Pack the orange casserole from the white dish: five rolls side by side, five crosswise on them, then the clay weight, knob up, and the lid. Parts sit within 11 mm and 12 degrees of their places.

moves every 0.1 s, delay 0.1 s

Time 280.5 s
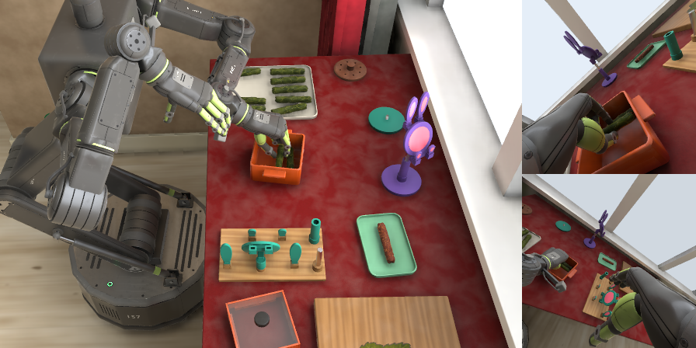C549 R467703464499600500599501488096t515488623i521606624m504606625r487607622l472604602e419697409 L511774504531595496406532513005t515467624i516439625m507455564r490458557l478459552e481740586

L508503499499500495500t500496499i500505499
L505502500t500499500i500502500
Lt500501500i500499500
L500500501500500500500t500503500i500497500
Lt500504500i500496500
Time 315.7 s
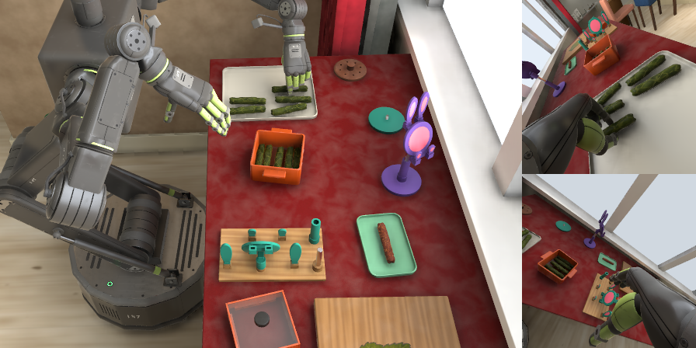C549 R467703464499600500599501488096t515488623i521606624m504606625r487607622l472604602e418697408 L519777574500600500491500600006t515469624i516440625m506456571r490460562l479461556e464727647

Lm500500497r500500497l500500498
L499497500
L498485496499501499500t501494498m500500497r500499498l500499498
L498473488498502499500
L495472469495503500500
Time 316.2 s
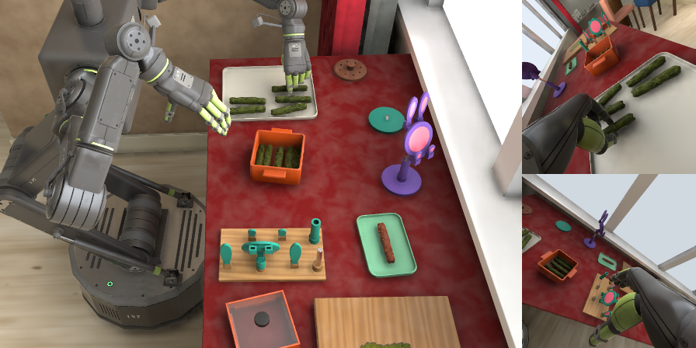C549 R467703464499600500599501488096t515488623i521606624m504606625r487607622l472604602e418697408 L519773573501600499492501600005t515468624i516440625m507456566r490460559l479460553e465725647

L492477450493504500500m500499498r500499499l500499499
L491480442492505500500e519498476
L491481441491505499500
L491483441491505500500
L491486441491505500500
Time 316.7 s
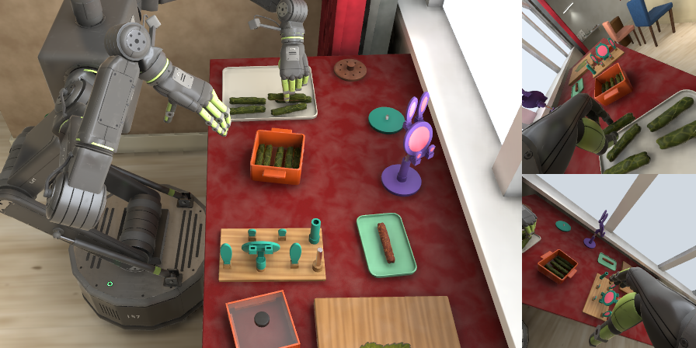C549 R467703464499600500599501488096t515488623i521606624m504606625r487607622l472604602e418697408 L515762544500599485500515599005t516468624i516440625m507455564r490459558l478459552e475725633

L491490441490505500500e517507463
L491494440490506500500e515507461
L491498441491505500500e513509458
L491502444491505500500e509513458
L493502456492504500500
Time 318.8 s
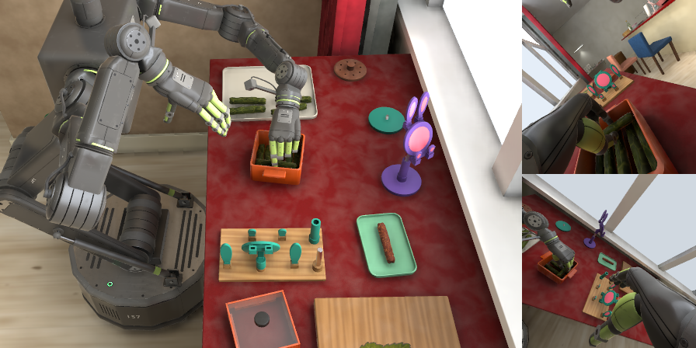C549 R467703464499600500599501488096t515488623i521606624m504606625r487607622l472604602e418697408 L508771496494592461513539591006t516468624i515439626m507455564r490458558l478459552e481741602

Lt500503500i500496500
hold
Lt500502500
hold
hold
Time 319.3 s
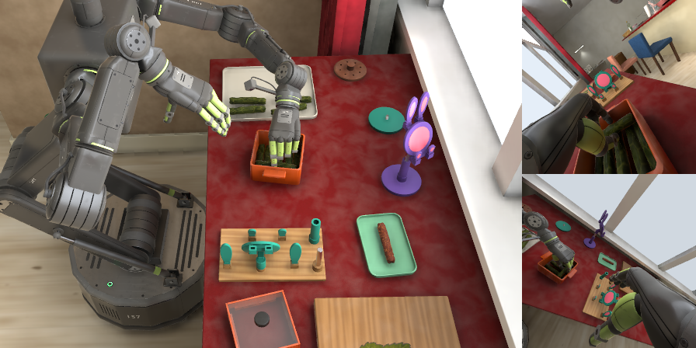C549 R467703464499600500599501488096t515488623i521606624m504606625r487607622l472604602e418697408 L508771496494592461513539591011t515472624i516436626m507455564r491459558l478459552e481741602

Li500499499
Lt501502500
hold
Lt500501500
Li499498501
hold
L499496501501500500500i499498501
L500484504505500499500e507480501
L499471509509500498500t500498500i500498500m500500502r500500502l500500501e510466504
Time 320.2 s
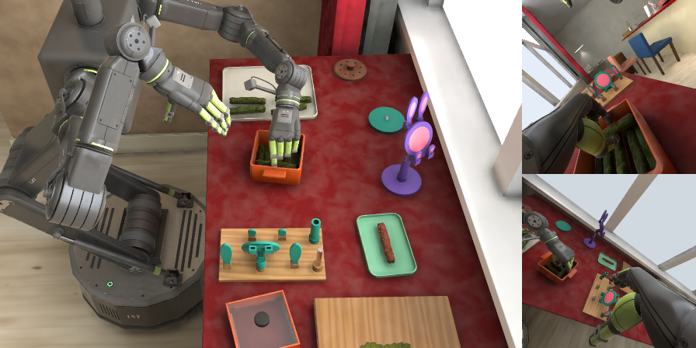C549 R467703464499600500599501488096t515488623i521606624m504606625r487607622l472604602e418697408 L508770496494593463513538592013t516473624i515435625m507455564r490459558l478459552e482737602

L495467523514499498500t499499501m500499504r500502503l500501504
L490472538516498498500t499500501m500501506r500501506l500501503
L485486550513497499500m500500504l501502503
L482500556508497499500t500501500l501501503e489490547
L482508558505497500500m500501504r500500502l501501503e483496551
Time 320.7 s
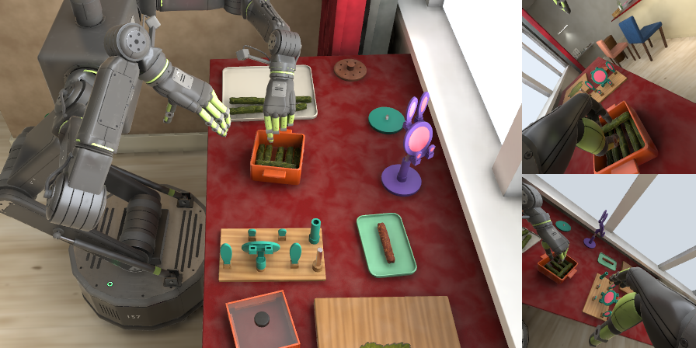C549 R467703464499600500599501488096t515488623i521606624m504606625r487607622l472604602e418697408 L503759515499599485511515598013t515473624i515433625m507455569r491460563l479461556e482722619

L482509557505497500500e479496550
L481510555505497500500m499501504r500500502l500500502
L482510554505498500500
L482510554505498500500
L483509552505497500500
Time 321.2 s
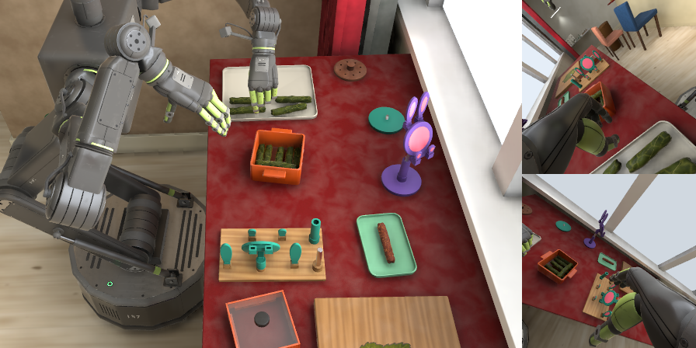C549 R467703464499600500599501488096t515488623i521606624m504606625r487607622l472604602e418697408 L494764546500600494506506600013t515473624i515433625m506457574r491460566l479461559e468722645

L487507542504498501500
L491505529503499501500
L495503515e491496508
L498501505501500500500
hold
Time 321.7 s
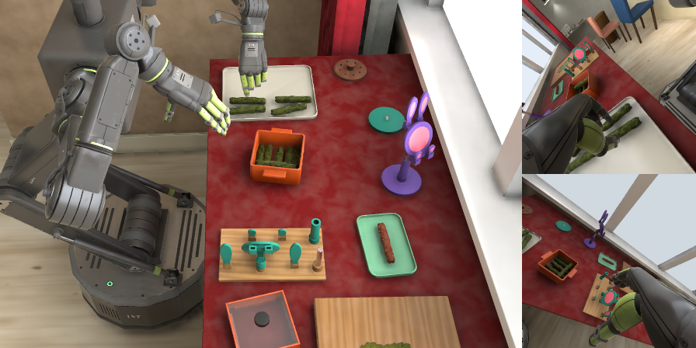C549 R467703464499600500599501488096t515488623i521606624m504606625r487607622l472604602e418697408 L489767563500600500503500600013t515473624i515433625m506457574r491460566l479461559e458721654

hold
hold
L499510500
L498521499
L499523499
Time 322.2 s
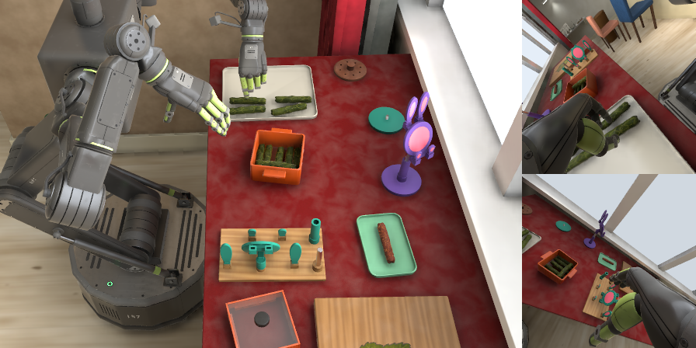C549 R467703464499600500599501488096t515488623i521606624m504606625r487607622l472604602e418697408 L489772563500600500503500600013t515473624i515433625m506457574r491460566l479461560e458723654

L500518500
L499511501
hold
hold
Lt500495500i500505500
hold
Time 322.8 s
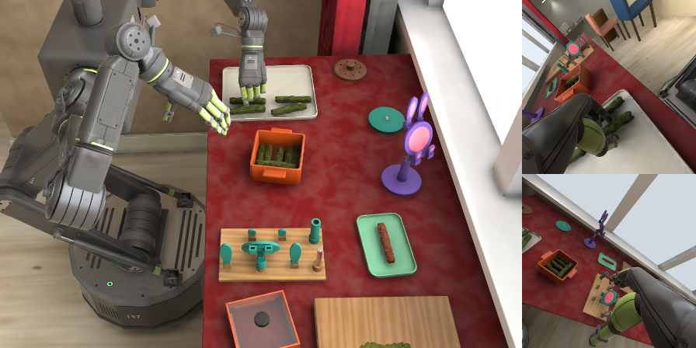C549 R467703464499600500599501488096t515488623i521606624m504606625r487607622l472604602e418697408 L488778563500600500503500600013t515473624i515433625m506457574r491460566l479461560e458725654

Lt500495500i500505500
Lt500499500i500502500
Lt501496498i501506498m500500499r499499499l500500499
Lt501494498i501507498m500500497r500500497l501500497
Lt501492498i501508498r500500497
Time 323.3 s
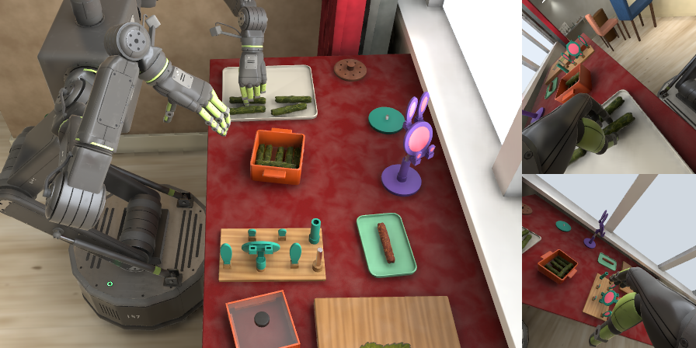C549 R467703464499600500599501488096t515488623i521606624m504606625r487607622l472604602e418697408 L489777563500600500503500600006t515469624i516438625m506457573r490460565l479461558e458725654

Lm500500497r500500497l501500497
Li501506498m500500497r500500497l500500497
Lm500500497r500500497
Lm500500497r500500497l500499498
L500497499
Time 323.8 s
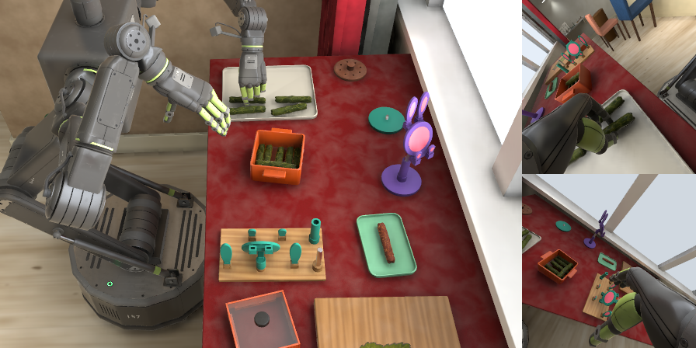C549 R467703464499600500599501488096t515488623i521606624m504606625r487607622l472604602e418697408 L489778563500600500503500600004t516468624i516439625m506456568r490460560l479461554e458725654

L501485496t500494499m500500497r500499498l500499499
L503473490499501500500
L509472473496502500500
L515477455494502500500t500494498m500499498r499499499l500499499e531495468
L518480446494503500500e534496461
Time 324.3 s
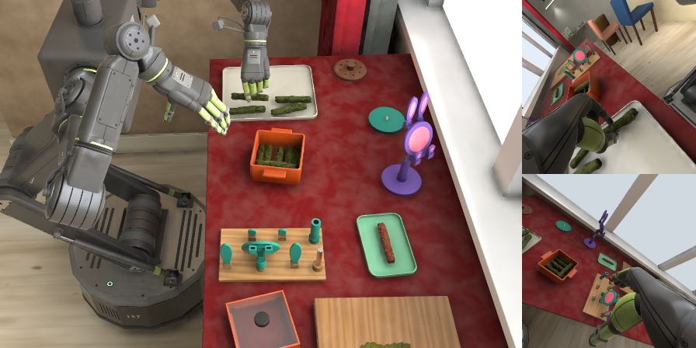C549 R467703464499600500599501488096t515488623i521606624m504606625r487607622l472604602e418697408 L492767551500600495505505600004t515467624i516439625m506456565r490459558l479460553e467722646

L519482445494503500500e532499456
L519485445493503500500e527503456
L519488445492503500500e524505452
L519491444493503501500e520507450
L518495445493503500500e516506450
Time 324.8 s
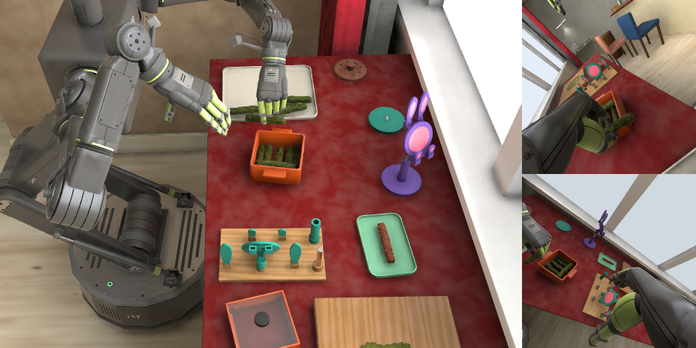C549 R467703464499600500599501488096t515488623i521606624m504606625r487607622l472604602e418697408 L503759519497599483511517598005t515467624i516439625m506455564r490459558l478459552e481724619

L516499454494503500500
L512500465495502500500
L506500482
L502500495498500499500
hold
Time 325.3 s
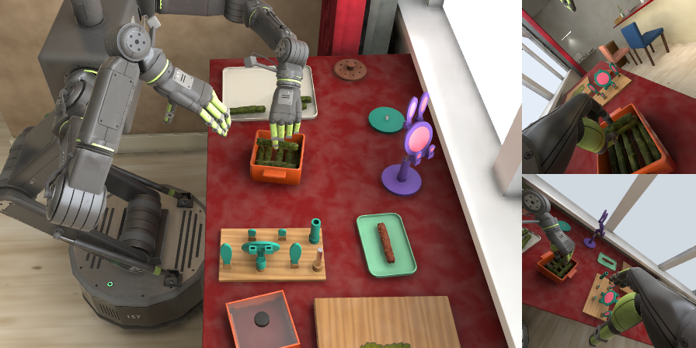C549 R467703464499600500599501488096t515488623i521606624m504606625r487607622l472604602e418697408 L509759502496597476514524596005t515467624i516439625m506455564r490459558l478459552e484726604

hold
hold
hold
L499510501498500500500
L499521501496500501500
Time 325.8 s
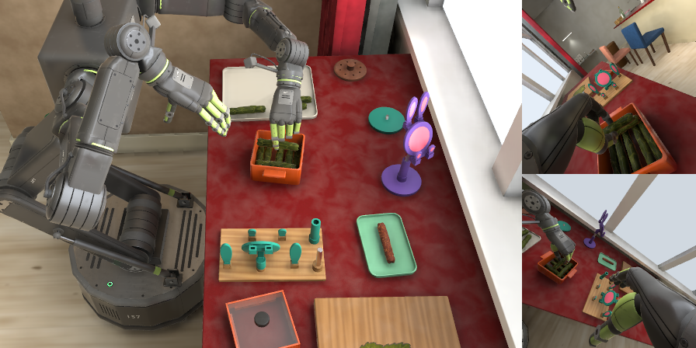C549 R467703464499600500599501488096t515488623i521606624m504606625r487607622l472604602e418697408 L509761502496597475514525596005t515467624i516439625m506455564r490459558l478459552e484728604

L499524500494500501500
L499520497493500501500
L499511493493500500500
L498503491494500500500t501496499i500504499r500499500
L498501494t500499500i500501500
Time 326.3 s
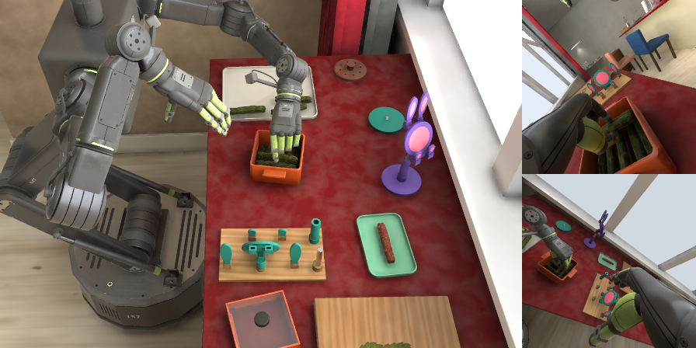C549 R467703464499600500599501488096t515488623i521606624m504606625r487607622l472604602e418697408 L509770499495593464514537592005t515467624i516439625m506455564r490458558l478459552e481739604

Lt500501500i500499500r500501500
Lt500503500i500497500r500501500
Lt500503500i500497500
hold
hold
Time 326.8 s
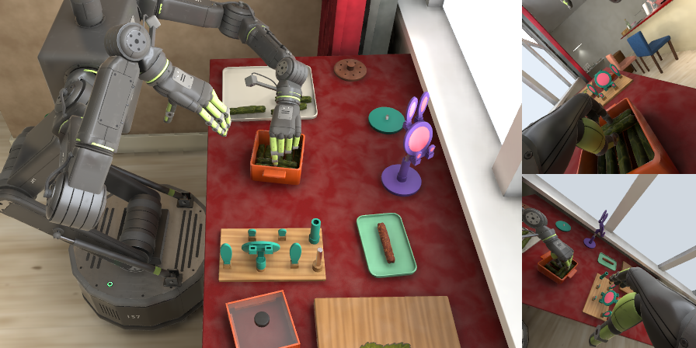C549 R467703464499600500599501488096t515488623i521606624m504606625r487607622l472604602e418697408 L508770498495593463514537592010t515471624i516435625m506455564r490459558l478459552e481739603

Li500499500
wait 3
L499483503504500500500e506481500
L498469508510499499500
L492469523514497498500t500501500m500502503r500500502l500501502
L485478539516496498500t500502500i499499500m500502504
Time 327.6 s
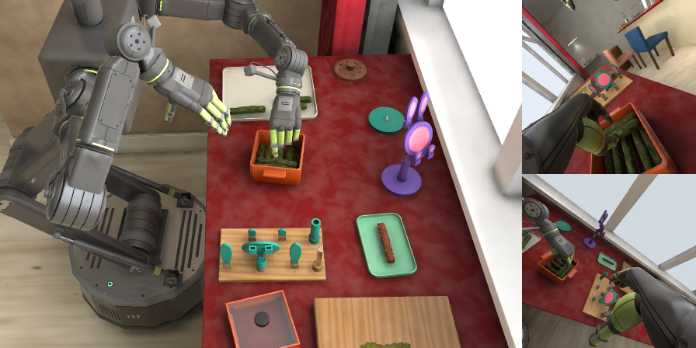C549 R467703464499600500599501488096t515488623i521606624m504606625r487607622l472604602e418697408 L507761503497597476512524596011t515471624i516435625m506456565r490459558l478459553e484727606

L481492550513494499500m500500507r500501506l500502505
L478505555508493499500m500499506e486487551
L477511556506493500500r500500504l501501504e481493552
L477511554506493501500m500500502r500500502e478495548
L477511553506494501500m500500502r500500502l501500502e475495545
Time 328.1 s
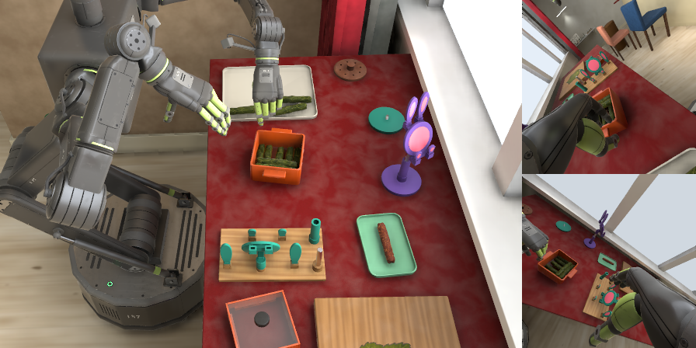C549 R467703464499600500599501488096t515488623i521606624m504606625r487607622l472604602e418697408 L496763533500600492500508600013t515473624i515434625m506457572r490460565l479461559e476719633

L479511551506494500500m500500502
L483509541505495500500
L487507530503497501500
L493504516502498501500
L498501505
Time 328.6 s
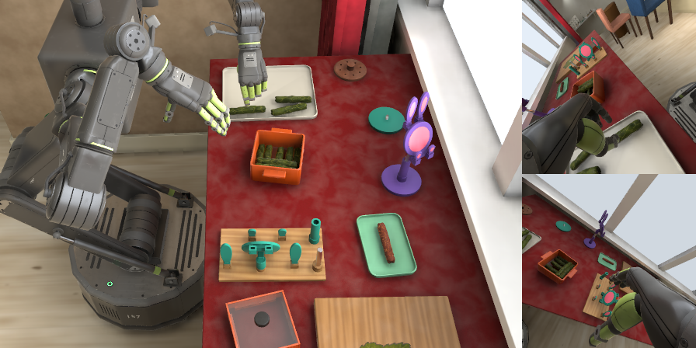C549 R467703464499600500599501488096t515488623i521606624m504606625r487607622l472604602e418697408 L488767553500600500491500600013t515473624i515434625m506457574r490460566l479461560e465719648

hold
hold
hold
hold
L500510500500499500500
L500521500500498500500
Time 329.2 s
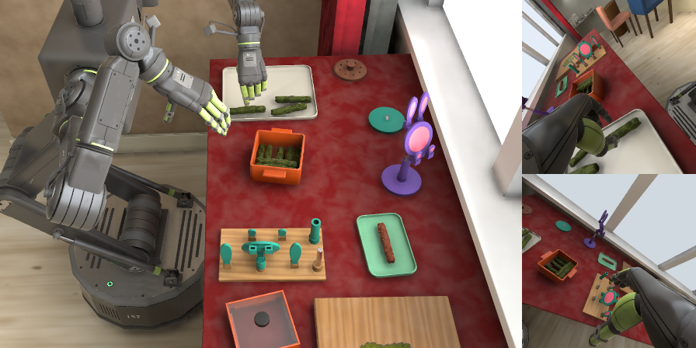C549 R467703464499600500599501488096t515488623i521606624m504606625r487607622l472604602e418697408 L488768553500600500491500600013t515473624i515434625m506457574r490460566l479461560e465719648

L500523500500498500500
L500519501
L500510501
hold
hold
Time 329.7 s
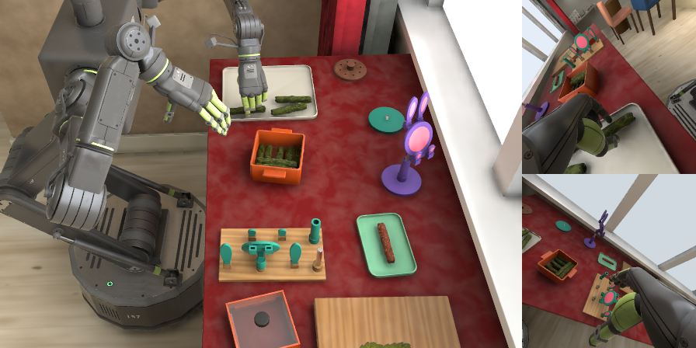C549 R467703464499600500599501488096t515488623i521606624m504606625r487607622l472604602e418697408 L489777553500600500489500599013t515473624i515434625m506457574r490460566l479461560e464723648

Lt500496500i500504500
hold
Lt500496500i500504500
Lt500496500i500504500
Lt500499500i500502500
Lt501495498i501506498m500500498r500500498l500499498
Lt501494498i501506498m500500497r500500497l501500497
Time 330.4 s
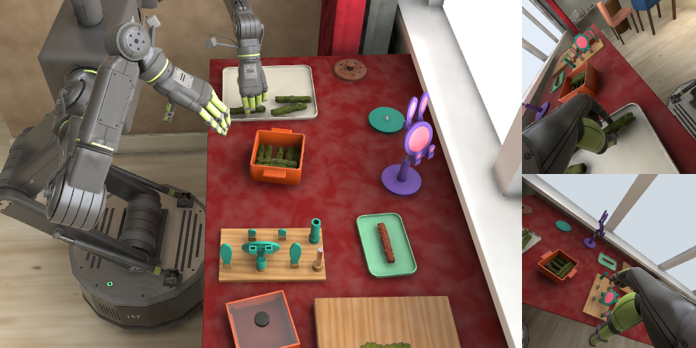C549 R467703464499600500599501488096t515488623i521606624m504606625r487607622l472604602e418697408 L489777552500600500489500599007t515469624i515437626m506457574r490460566l479461560e464723648

Lt501492498i501507498m500500497l501500497
Lm500500497r500500497l501500497
Lm500500497r500500497
Lt500494499m500500497l500500498
L499497500m500500497r500500497l500500498
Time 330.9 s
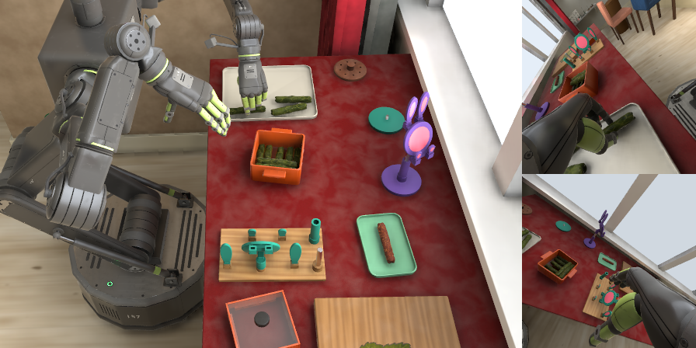C549 R467703464499600500599501488096t515488623i521606624m504606625r487607622l472604602e418697408 L489777552500600500489500599005t515467624i516439625m506456569r490460561l479461555e464723648

L501485497501501500500
L504471490502502500500m500500497r500499498l500499498
L512465473506504500500e528476468
L520466456511507501500
L525473446513509501500m500499499r500499499l500499499
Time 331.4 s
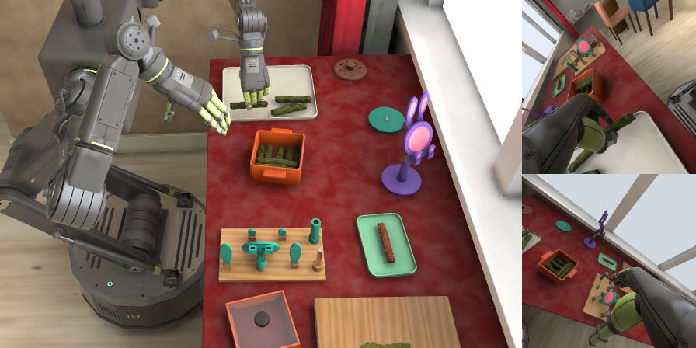C549 R467702464499600500599501488096t515488623i521606624m504606625r487607622l472604602e418697408 L493766544500600507494493600004t515467624i516439625m507456565r490459558l479460553e476714633

L526481442514509500500
L526489442514509499500
L525496445513509499500
L519501456510508498500e502492429
L513502470507506498500
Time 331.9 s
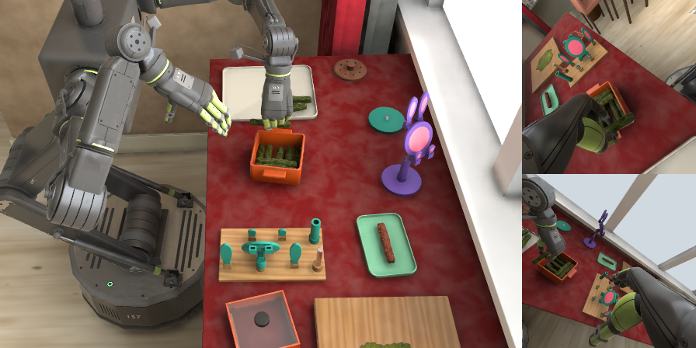C549 R467703463499600500599501488096t515488623i521606624m504606625r487607622l472604602e418697408 L507759514502595532511468594005t515467624i516439625m507455564r490459557l478459552e486707589

L508502485504503498500
hold
hold
hold
hold
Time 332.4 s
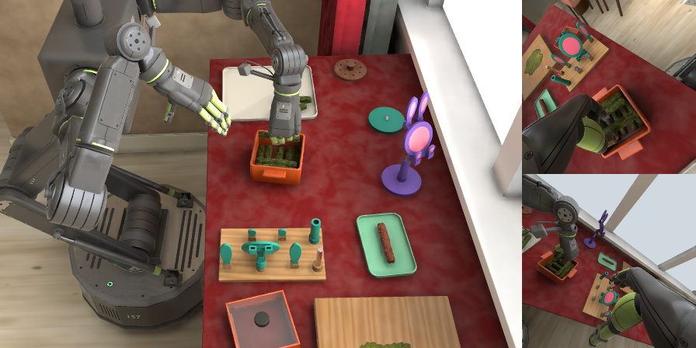C549 R467703464499600500599501488096t515488623i521606624m504606625r487607622l472604602e418697409 L510760509506593537514462592005t515467624i516439625m507455564r490459557l478459552e485707582

hold
L500507503
L500516505501500500500
L500520506
L500518505501500500500
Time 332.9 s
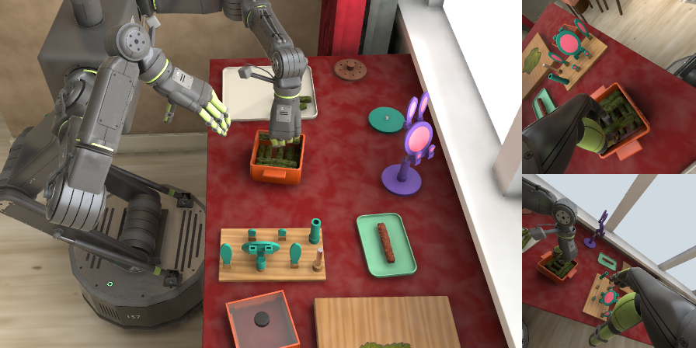C549 R467703464499600500599501488096t515488623i521606624m504606625r487607622l472604602e418697408 L510765510506592538514461591005t515467624i516439625m507455564r490459557l478459552e485710583

L500515504
L499512502i501505499r500499500
L499507502t500498500i500502500
Lt500501500i500499500r500501500
Lt500504500i500497500r500501500
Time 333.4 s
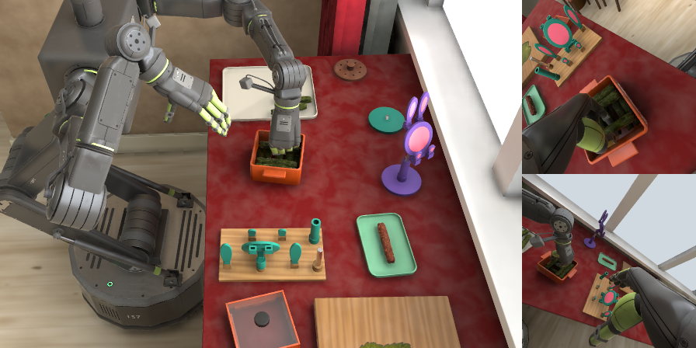C549 R467703464499600500599501488096t515488623i521606624m504606625r487607622l472604602e418697408 L511772511505592539514461591006t515468624i515438625m507455564r490458557l478459552e485713583

Lt500504500i500496500
Li500497500
hold
hold
Li499498500
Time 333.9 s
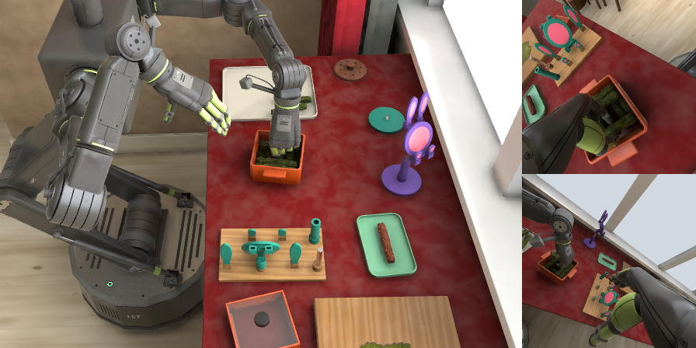C549 R467703464499600500599501488096t515488623i521606624m504606625r487607622l472604602e418697408 L511772511505592539514461591011t515472624i516435625m507455564r490459558l478459552e485713583

hold
hold
hold
L499483498495500500500
L499468499489499501500e502487515
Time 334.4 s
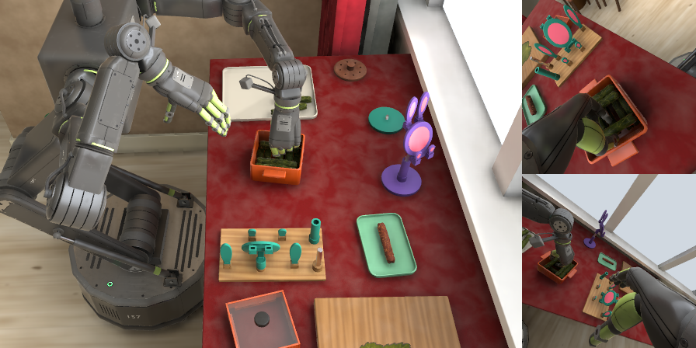C549 R467703464499600500599501488096t515488623i521606624m504606625r487607622l472604602e418697408 L510769510505593536514464592012t515472624i515434625m507455564r490459558l478459552e486713584

L502466516485498502500t500501500i500501500m500500502r500500502l500501502e502493539
L505474536483498502500i500501500l501503503e500504558
L509490552486497502500i501500500m500502505r500501506l500501505e495511565
L511504560491496501500i500499500m500501504e490515560
L511510561494496501500r499500504l500500502e485515556
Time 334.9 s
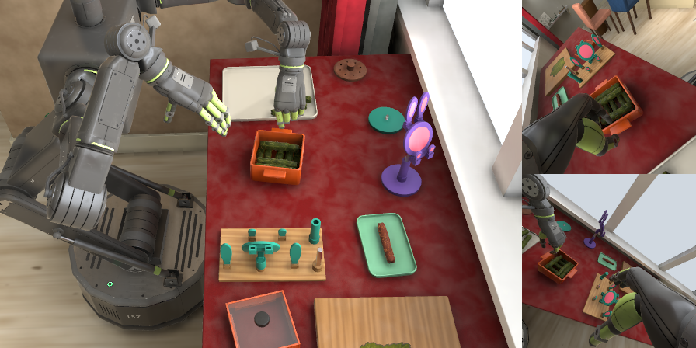C549 R467703464499600500599501488096t515488623i521606624m504606625r487607622l472604602e418697409 L514760529502599512509488599012t515473624i515433625m507457569r491460563l478461556e484714613

L510512560495496501500m500500502r500500502l500500502e481514552
L510511559494496501500m500500502r500500502e478514548
L509511557495496500500l501500502e477513542
L507509547496497500500m499500502e481511530
L505506533497498500500m499500502e487506519
